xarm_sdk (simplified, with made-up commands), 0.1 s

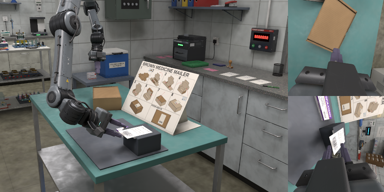R 178 -599 105, 79 35 -50, 46 20 86, 30. L 83 130 173, 0 -41 -91, -94 -31 14, 0. Base. Camera 129 -1635 560, 13 95 -29, 99 -13 1
right.set_servo_cartesian([178.4, -599.2, 104.8, 120.2, -0.1, 114.0])
right.set_gripper_position(270)
left.set_servo_cartesian([82.8, 130.2, 173.3, 171.4, -22.5, -68.2])
left.set_gripper_position(0)
base.move(0.0, 0.0, 0.0)

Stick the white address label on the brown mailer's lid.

right.set_servo_cartesian([186.6, -596.3, 93.7, 120.3, 0.0, 114.0])
left.set_servo_cartesian([82.9, 129.5, 173.4, 171.4, -22.5, -68.2])
